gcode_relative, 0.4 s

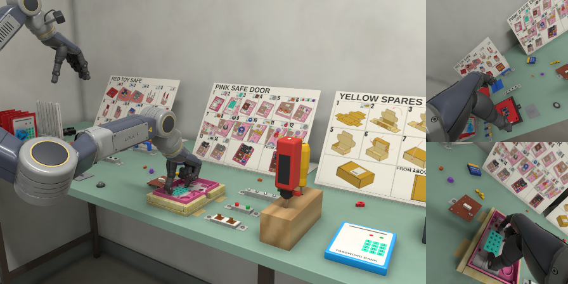R 616 -427 31, -4 7 -100, 100 -7 -4, 38, tips 15 11 117, 15 82 118, 6 45 62, -10 43 56, -22 42 51. L 606 -41 317, 0 0 -100, -100 0 0, 96, tips 15 12 123, 21 -106 124, 4 -106 125, -13 -107 122, -28 -104 102. Base. Camera -162 -1008 428, 83 50 -27, 52 -86 -1

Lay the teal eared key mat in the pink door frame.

T1 G91 G1 X0.2 Y0.3 Z2.9 A0.0 B0.0 C0.0 S39.7
T1 M100 (index) -0.7 1.3 0.6
